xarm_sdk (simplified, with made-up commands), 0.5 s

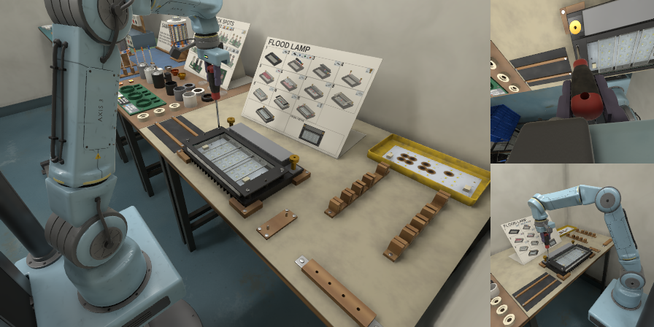R 505 203 218, 0 0 -100, -1 -100 0, 31. Base. Camera 99 -479 499, 48 63 -61, 78 -63 -3
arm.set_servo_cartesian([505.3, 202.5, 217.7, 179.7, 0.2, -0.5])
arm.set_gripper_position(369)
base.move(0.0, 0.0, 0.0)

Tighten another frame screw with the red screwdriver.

arm.set_servo_cartesian([509.5, 202.6, 216.7, 180.0, 0.0, -17.2])
arm.set_gripper_position(298)
base.move(0.0, -0.1, 0.0)
